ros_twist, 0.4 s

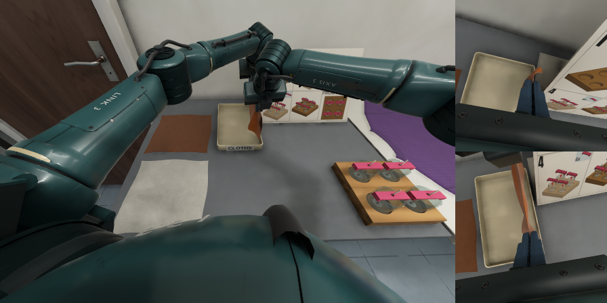R 574 54 161, 51 8 -86, 32 -94 10, 2. L 736 109 163, 51 8 -85, 31 -95 9, 2. Base. Head 17 49. Camera 104 23 453, 63 19 -75, 29 -96 0

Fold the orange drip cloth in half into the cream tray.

right_twist: {linear: {x: 0.017, y: -0.001, z: -0.002}, angular: {x: -0.01, y: -0.02, z: 0.00}}
right_gripper: {position: 0.001}
left_twist: {linear: {x: 0.014, y: -0.001, z: -0.003}, angular: {x: -0.01, y: -0.02, z: 0.02}}
left_gripper: {position: 0.005}
cmd_vel: {linear: {x: 0.000, y: 0.000}, angular: {z: 0.000}}
head: {pan: 0.00, tilt: 0.00}
